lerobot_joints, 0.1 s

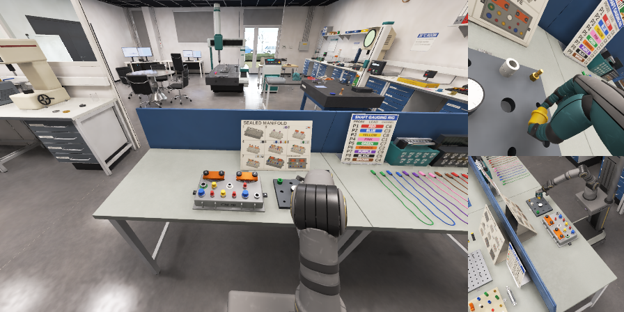R joints -12 32 -38 99 3 17 26, 552 -206 58, 5 -5 -100, 73 -68 7, 15, tips 13 19 104, 13 56 105, 5 38 53. Torso joints 511. Base. Camera 27 163 639, 81 4 -59, 5 -100 0
{"j1.pos": -11.6, "j2.pos": 31.5, "j3.pos": -37.6, "j4.pos": 99.3, "j5.pos": 2.8, "j6.pos": 17.1, "j7.pos": 25.6, "grip.pos": 19, "thumb_x.pos": 12.8, "thumb_y.pos": 19.2, "thumb_z.pos": 104.4, "index_x.pos": 13.2, "index_y.pos": 55.6, "index_z.pos": 105.4, "middle_x.pos": 5.3, "middle_y.pos": 37.9, "middle_z.pos": 53.2, "t1.pos": 511.1, "forward.pos": 0.0, "left.pos": 0.0, "turn_left.pos": 0.0}

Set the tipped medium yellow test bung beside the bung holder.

{"j1.pos": -13.1, "j2.pos": 34.4, "j3.pos": -39.7, "j4.pos": 99.3, "j5.pos": 3.1, "j6.pos": 16.2, "j7.pos": 28.9, "grip.pos": 0, "thumb_x.pos": 13.8, "thumb_y.pos": 31.7, "thumb_z.pos": 101.6, "index_x.pos": 14.6, "index_y.pos": 43.1, "index_z.pos": 102.0, "middle_x.pos": 5.3, "middle_y.pos": 37.9, "middle_z.pos": 53.1, "t1.pos": 511.2, "forward.pos": 0.0, "left.pos": -0.1, "turn_left.pos": 0.0}
